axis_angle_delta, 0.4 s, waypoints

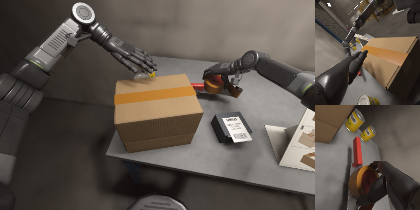R 682 -237 105, 22 -11 -97, 57 82 3, 96, tips 15 -9 123, 22 108 121, 5 108 125, -14 104 121, -37 93 108. L 534 154 251, -3 -17 -98, 20 96 -17, 29, tips 56 -104 74, 27 -144 97, 4 -153 102, -18 -146 97, -40 -123 85. Base. Head 5 47. Camera 102 7 597, 63 6 -77, 9 -100 -1

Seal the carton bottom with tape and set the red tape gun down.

right position: 0.0 0.1 -1.0; rotation: 0.61 0.60 -0.51 0.4; gripper: 8.7; thumb: -0.3 2.1 0.2; index: -0.2 -1.1 0.3; middle: 0.1 -1.5 0.1; ring: 0.1 -0.7 0.2; little: 0.0 0.0 0.0
left position: 0.0 0.0 0.0; rotation: -0.99 0.06 0.11 0.1; gripper: 2.9; thumb: -0.1 0.0 0.0; index: -0.1 0.0 0.1; middle: 0.0 0.0 0.0; ring: 0.1 0.0 0.0; little: 0.0 0.0 0.0
base: 0.0 0.0 0.0
